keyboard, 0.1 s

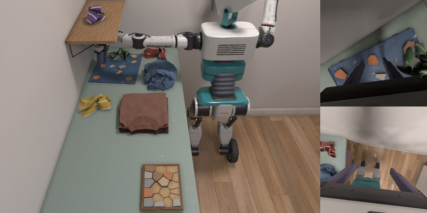R 439 686 1800, 0 100 0, 100 0 4, 128. L -425 1025 1621, -13 99 5, 37 1 93, 68. Base. Camera 1060, 0 67 74, 100 0 0

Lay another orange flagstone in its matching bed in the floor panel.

L> f4 s1 x40
